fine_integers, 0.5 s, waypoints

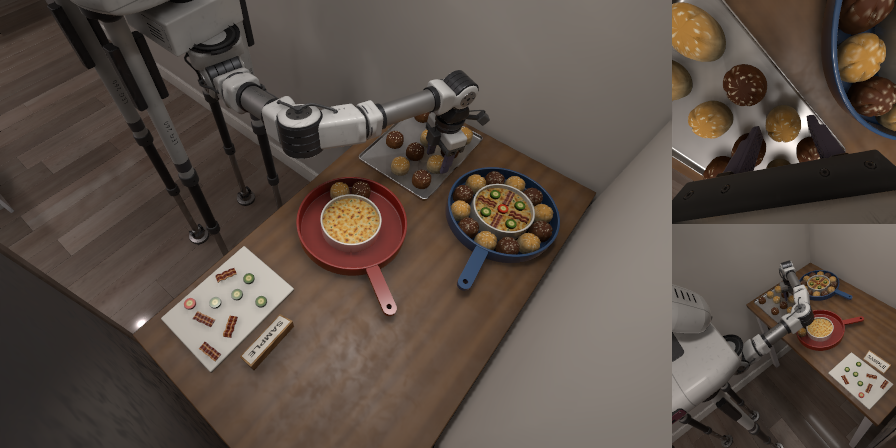R 765 256 41, 1 0 -100, 89 -47 1, 62. Camera 1032 -456 830, -36 40 -84, 75 66 0
76476,25603,4056,26853,16218,130,6235

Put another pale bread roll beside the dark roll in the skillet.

76454,25616,3413,26782,16316,137,4235
